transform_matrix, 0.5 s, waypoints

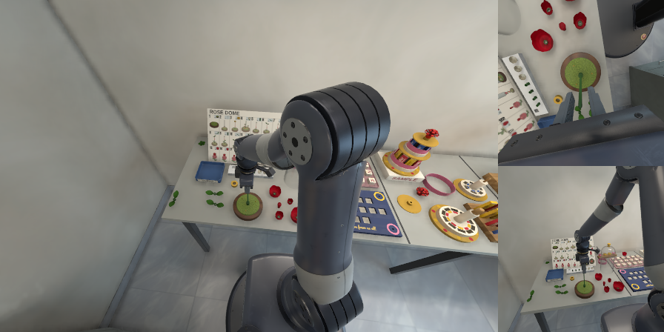R 399 205 181, 0 0 -100, -100 -3 0, 28. Base. Head 6 50. Camera 17 162 779, 63 6 -77, 10 -100 0
matrix: 0.028 -1.000 0.001 0.399 -1.000 -0.028 -0.002 0.205 0.002 -0.001 -1.000 0.181; gripper: 0.028
base: 0.000 0.000 0.000
head: 0.099 0.878

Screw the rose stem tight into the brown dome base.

matrix: 0.691 -0.722 0.025 0.400 -0.722 -0.692 -0.022 0.204 0.033 -0.003 -0.999 0.180
